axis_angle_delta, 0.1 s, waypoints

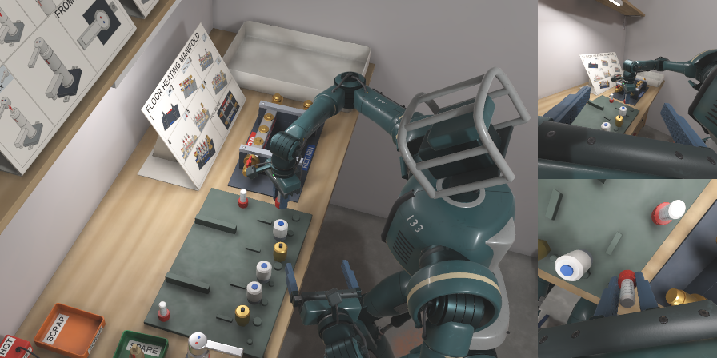R 399 -232 864, 0 0 -100, 52 -85 0, 25. L 322 160 1113, 23 -97 -7, -97 -22 -12, 110. Base. Camera 431 952 2241, 0 -68 -74, -100 -5 4

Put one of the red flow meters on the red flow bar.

right position: 0.2 -4.0 6.0; rotation: 0.00 0.01 1.00 20.6; gripper: 0.0
left position: 0.0 0.0 0.0
base: 0.0 0.0 -0.1
